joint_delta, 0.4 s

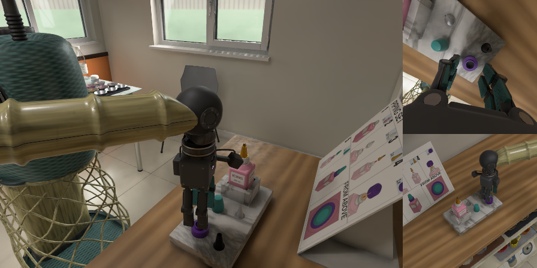R joints 107 34 77 97 103 85 -135, 767 -80 94, 1 0 -100, 28 -96 0, 52. Torso joints 525. Camera 981 -427 488, -46 76 -46, 86 51 0

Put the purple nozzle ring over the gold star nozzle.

R495500497500495494501500
